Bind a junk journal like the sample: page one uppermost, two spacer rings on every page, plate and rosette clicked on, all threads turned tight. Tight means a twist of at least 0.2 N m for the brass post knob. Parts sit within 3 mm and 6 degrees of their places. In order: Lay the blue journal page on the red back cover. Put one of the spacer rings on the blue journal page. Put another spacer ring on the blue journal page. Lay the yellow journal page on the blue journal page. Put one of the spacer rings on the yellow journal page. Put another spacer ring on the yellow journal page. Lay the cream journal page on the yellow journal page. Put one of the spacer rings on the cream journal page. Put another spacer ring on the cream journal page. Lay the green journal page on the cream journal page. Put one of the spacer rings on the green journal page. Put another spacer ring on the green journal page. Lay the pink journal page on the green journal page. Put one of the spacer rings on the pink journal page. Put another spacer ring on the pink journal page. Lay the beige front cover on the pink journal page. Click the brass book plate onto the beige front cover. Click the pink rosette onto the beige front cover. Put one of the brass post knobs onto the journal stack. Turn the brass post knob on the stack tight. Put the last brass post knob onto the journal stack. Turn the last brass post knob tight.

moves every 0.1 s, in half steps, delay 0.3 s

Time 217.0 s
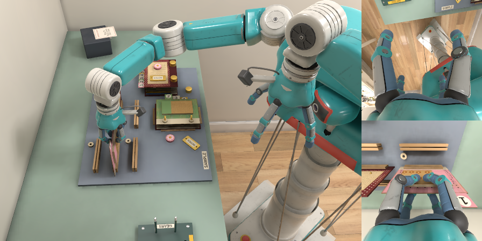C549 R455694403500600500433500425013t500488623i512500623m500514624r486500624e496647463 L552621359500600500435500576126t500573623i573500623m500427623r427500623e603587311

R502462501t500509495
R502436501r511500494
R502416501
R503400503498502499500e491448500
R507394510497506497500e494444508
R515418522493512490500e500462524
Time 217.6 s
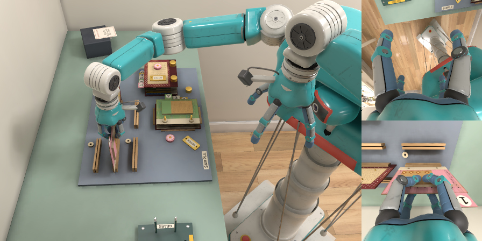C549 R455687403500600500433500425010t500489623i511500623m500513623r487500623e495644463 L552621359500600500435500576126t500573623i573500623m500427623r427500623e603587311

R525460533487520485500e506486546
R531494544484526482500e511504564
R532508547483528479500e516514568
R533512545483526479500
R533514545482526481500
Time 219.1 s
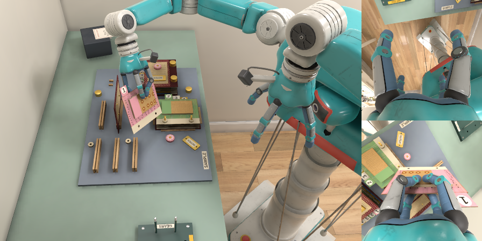C549 R477675430527584454405516474010t500489623i511500623m500513623r487500623e512634507 L552621359500600500435500576126t500573623i573500623m500427623r427500623e603588311

R536518548483528479500
R536516548484528482500
R536516548484526482500
R534516546482526481500
R534516546483528479500m501486493
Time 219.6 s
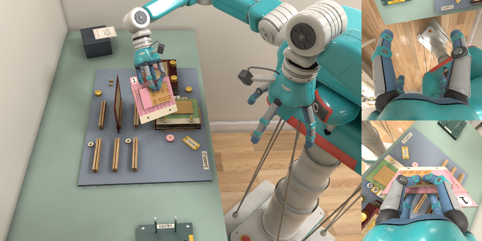C549 R486679441527570434405531494010t500489623i511500623m500513623r487500623e528635521 L552621359500600500435500576126t500573623i573500623m500427623r427500623e603587311

R536516547485528480500
R537516545485526480500
R537516545482526481500e574526520
R535516544482526481500e577530514
R533516543484526482500e578542506
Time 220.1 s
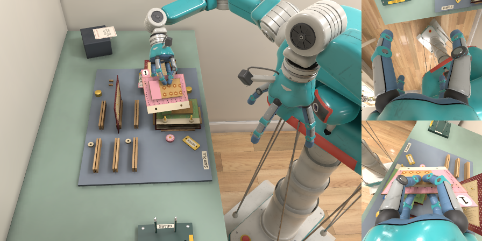C549 R494683453519555418413548511010t500489623i511500623m500513623r487500623e548645531 L552621359500600500435500576126t500573623i573500623m500427623r427500623e603587311

R529520533487520485500m501486493e564544498
R518528519491512490500m501486493
R508526508m501486493
R503514503m501486493
Rm501486493
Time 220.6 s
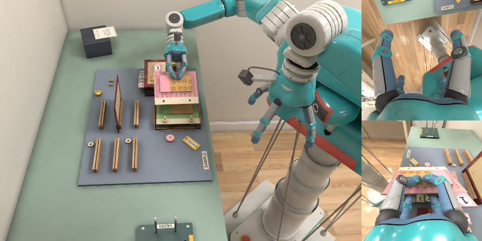C549 R503688463507539408426564522010t500489623i511500623m500513623r487500623e568655534 L552621359500600500435500576126t500573623i573500623m500427623r427500623e603588311

Rm501486493
Rm502486493
Rm502486493
Rm502486493
R498498499m502486493
Rm502486493
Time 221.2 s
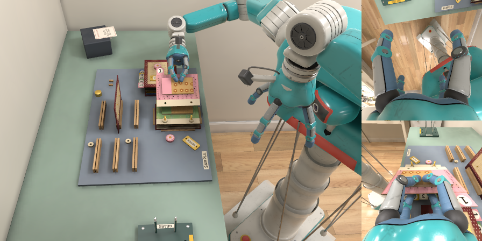C549 R504692464506538408428566522010t500489623i511500623m500513623r487500623e570657533 L552621359500600500435500576126t500573623i573500623m500427623r427500623e603587311

R500498500m502486493
Rm502486493
Rm502486493
R501498498m502486493
R501500483498502499500m502486493
R502502466496502498500m502486493
R503504458496502500500m502486493
R503504458496502500500m502486493
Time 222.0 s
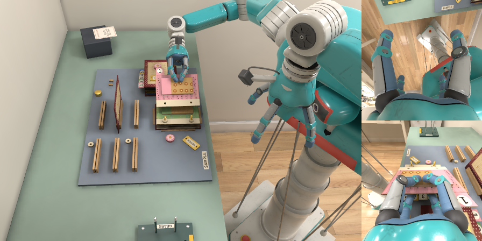C549 R504692464506538408428566522010t500489623i511500623m500513623r487500623e569657533 L552621359500600500435500576126t500573623i573500623m500427623r427500623e603587311

R504508467m502486493
R503510479m502486493
R501512492m502486493
R502514496m502486493
R501514498m502486493
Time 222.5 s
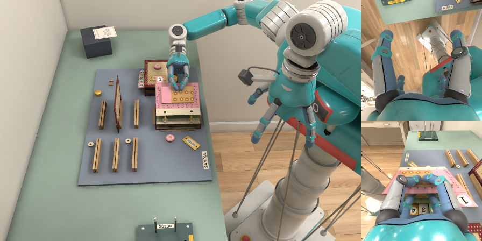C549 R504693454505535406429567521010t500489623i511500623m500513623r487500623e568661531 L552621359500600500435500576126t500573623i573500623m500427623r427500623e603587311

R501512498m502486493
R500506500m502486493
Rm502486493
Rm502486493
Rm502486493
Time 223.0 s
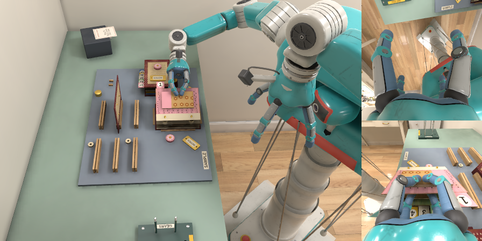C549 R504697453504535406429567521010t500489623i511500623m500513623r487500623e568663530 L552621359500600500435500576126t500573623i573500623m500427623r427500623e603587311

Rt500508496m502487494r510499495
R501500498504500500500t500507497i488499494m502489495r509499496
R501500498506500501500t500506497i489500494m502490495r508499496
R501498498504500500500i490500495m502490496r507500497
Rt500505497i491500495m502491496r506500497
R502498501m502491496
Rt500505498m502492496
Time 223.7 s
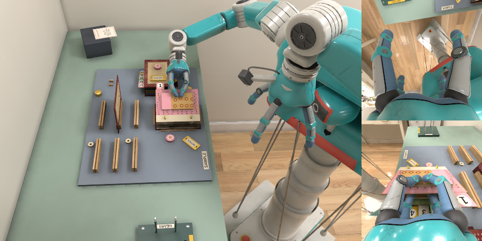C549 R504698452504537407429566523011t500489623i511500623m500513624r487500623e567663530 L552621359500600500435500576126t500573623i573500623m500427623r427500623e603587311

Ri491500496m502492496r506500497
Rm502492496
Rt500502499i496500498m501496498r503500499
Rt500500499i500500499m500499500r501500500
Rt500498500i501500500m500501500r499500500
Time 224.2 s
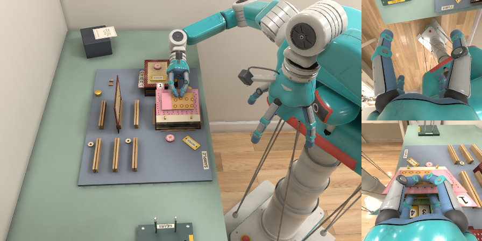C549 R504698452504538407429566523011t500489623i511500623m500513624r486500623e567662531 L552621359500600500435500576126t500573623i573500623m500427623r427500623e603587311

Rt500497500i502500500m500503500r497500500
Rt500496500i503500500m500504500r496500500
Rt500492500i509500500m500508500r491500500
Rt500488500i514500499m500513499r487500500
Ri511500500m500510499
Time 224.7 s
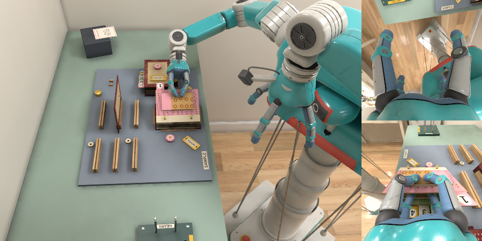C549 R504698452504538407429566523016t500486623i514500624m500516624r484500623e567662531 L552621359500600500435500576126t500573623i573500623m500427623r427500623e603587311

Ri507500500m500506500r495500500
Rm500502500
R500500500504500500500r501500500
R501500503511500500500
R500502504517500501500
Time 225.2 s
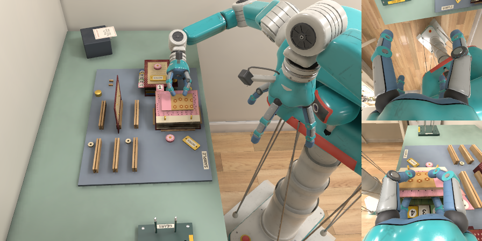C549 R504698452504538407429566523040t500474623i526500623m500527623r472500623e567662531 L552621359500600500435500576126t500573623i573500623m500427623r427500623e603587311

R500502504521498503500
R499502502523498503500
R501502503523500502500
R500502504523500502500
R500502504523498502500e474450508
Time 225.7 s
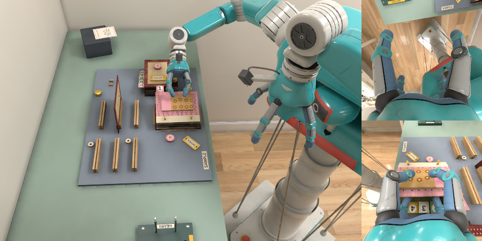C549 R504699453505550413428562531041t500473623i527500623m500527623r473500623e565657533 L552621359500600500435500576126t500573623i573500623m500427623r427500623e603587311

R500502504523498502500
R500504504523500502500
R500502511523500503500
R498498519523500502500e493482501
R498498523522500501500e498496499
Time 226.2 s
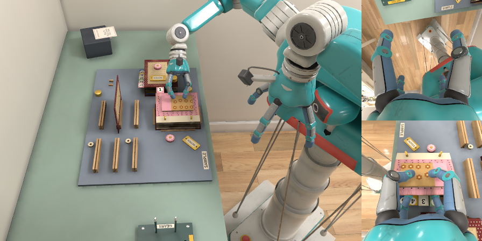C549 R504701454504567426427552543041t500473623i527500623m500527623r473500623e559645535 L552621359500600500435500576126t500573623i573500623m500427623r427500623e603587311

R499498522517500501500e502496501
R500498515511500500500e498496499
hold
R501498503502500501500
R502498501
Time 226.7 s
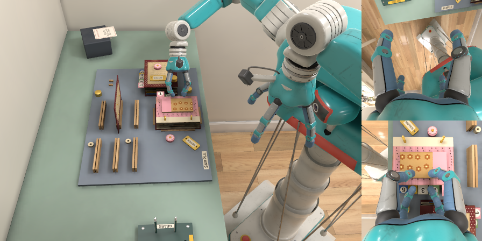C549 R504702459504580440426542552041t500473623i527500623m500527623r473500623e557639535 L552621359500600500435500576126t500573623i573500623m500427623r427500623e603587311

hold
R496492494502500501500t500506500i495500500m500495500r505500500e496506498
R489480486504502502500e489510495
R472478470510506502500t500506500i495500500m500495500r505500500e460500487
R453488449519512506500t500506500i494500500m500494500r505500500
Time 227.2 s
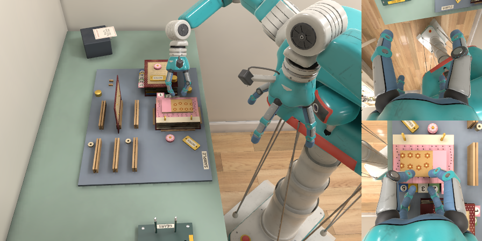C549 R504702460503581441426541553040t500473623i527500623m500527623r473500623e557639535 L552621359500600500435500576126t500573623i573500623m500427623r427500623e603587311

R440498432525514509500t500506500i495500500m500495500r505500500
R440500428525514509500t500506500i494500500m500494500r505500500
R444498434521512507500t500506500i494500500m500494500r505500500
R455498449517512505500t500506500i494500500m500494500r506500500
R462498462515510505500t500506500i494500500m500494500r506500500e445502456
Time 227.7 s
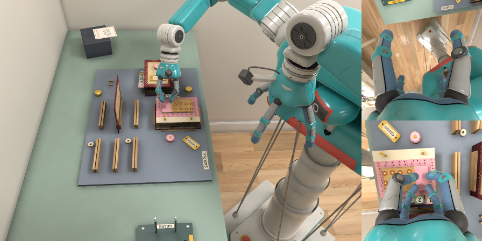C549 R493700448495589455429529564023t500483624i519500623m500519623r481500623e541635530 L552621359500600500435500576126t500573623i573500623m500427623r427500623e603587311

R467498466514508504500t500506500i494500500m500494500r506500500e462550468 Le500500500
R468500460514508504500t500506500i494500500m500494500r506500500e464576467
R457500448517510505500t500506499i494500499m500494499r506500499e455600443
R448502435523514508500i493500499m500493499r506500499e445602417
R442502429525514509500t500503499i493500499m500494499r507500499
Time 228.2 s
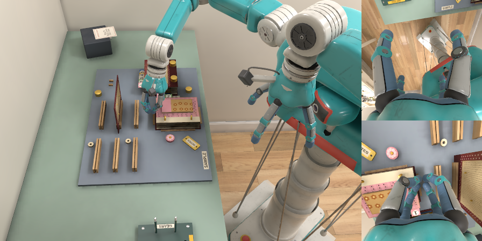C549 R481701436487595470435514574006t500492624i511500624m500511624r488500624e521630516 L552621359500600500435500576126t500573623i573500623m500427623r427500623e603588311

R442498429525514509500
R453496442521510507500t500506497i492500495m500493496r507500496
R468496458515508505500t500507497i491500495m500492496r508500496
R484498478509504504500i491500495
R494496493r508500496
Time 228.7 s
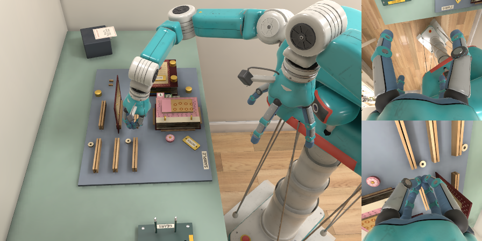C549 R465702419478597495444492583000t500494624i508500625m500507624r492500625e505653489 L552621358500600500435500576126t500573623i573500623m500427623r427500623e603587311

hold
Rm500493496
Ri492500496r507500496
hold
R499506502t500505496
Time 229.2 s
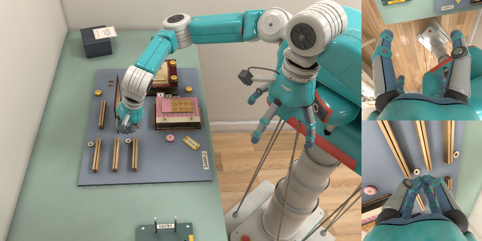C549 R462701416476597499446487583000t500495624i508500625m500507624r492500624e503654483 L552621359500600500435500576126t500573623i573500623m500427623r427500623e603587311

R496524505498500499500
R496542505
R498546504t500505497
R501542503
R502530501
R502518501i493500495
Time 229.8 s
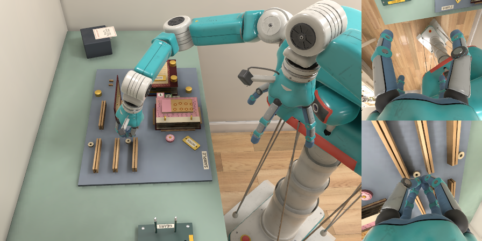C549 R461708417476597498446488583000t500495623i508500625m500506624r492500624e503656484 L552621359500600500435500576126t500573623i573500623m500427623r427500623e603587311

Ri493500495r506500496
Rt500506497i492500495m500492496r507500496
Rt500508496i489500494m500490494r510500495
hold
R501504507i488500494
R500504524
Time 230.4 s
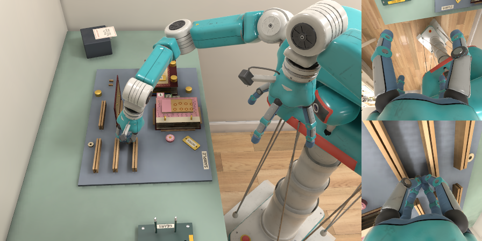C549 R461713417476597498446488583000t500495623i508500624m500506624r492500623e505659483 L552621359500600500435500576126t500573623i573500623m500427623r427500623e603587311

R506504536500502500500m500490495
R520504533t500508496i488500494
R533502523
R540502513
R544502509
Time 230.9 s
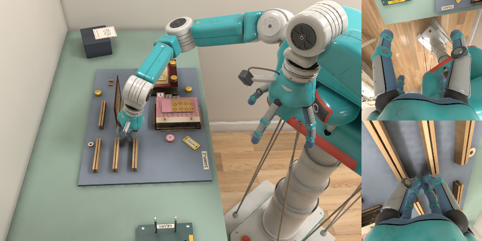C549 R461714420476597498447488584000t500495624i508500624m500506623r493500623e506658487 L552621359500600500435500576126t500573623i573500623m500427623r427500623e603587311

R543502506e506496516
R535502505
R521502503
R510502502
hold
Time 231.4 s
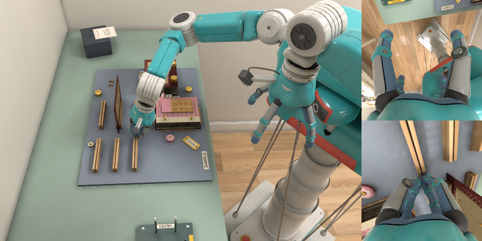C549 R471714423475597498447488584000t500495624i508500624m500506624r493500623e508657493 L552621359500600500435500576126t500573623i573500623m500427623r427500623e603587311

hold
R504482502501496498500t500507496i489500494m500491495r509500495
R504466502501492498500t500499498i497500497m500499497r501500498
R500466500502480496500t500489499i508500498m500510499r492500499
R502478501505470493500t500485500i513500499m500515500r487500500
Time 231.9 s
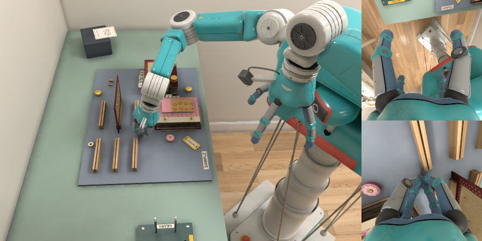C549 R474713424476597498447488584000t500495624i508500624m500506624r493500623e509657493 L552621359500600500435500576126t500573623i573500623m500427623r427500623e603587311

R500486500505464493500
R500488500503464493500
R501488498503464493500t500497500r496500500
R503488499505462493500
R503490499506462492500
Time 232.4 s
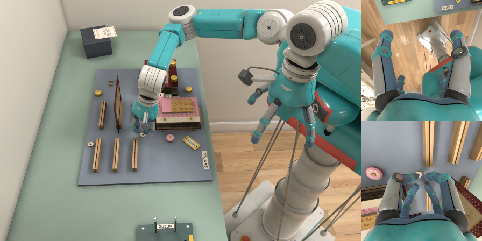C549 R474708423481598496428489568025t500481623i518500623m500519623r481500623e507653494 L552621359500600500435500576126t500573623i573500623m500427623r427500623e603587311

R502490501506464492500
R502488501505464493500
R500488500503464493500
R501488498503462493500
R503490499506462492500
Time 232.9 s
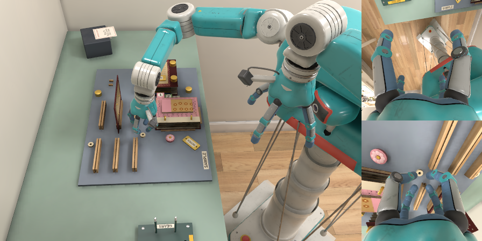C549 R474706423490599496408492539029t500479623i521500623m500521623r479500623e506650493 L552621359500600500435500576126t500573623i573500623m500427623r427500623e603587311

R503488499505464493500
R503490499505468493500
R502492501502474495500
R500494500502480496500
hold
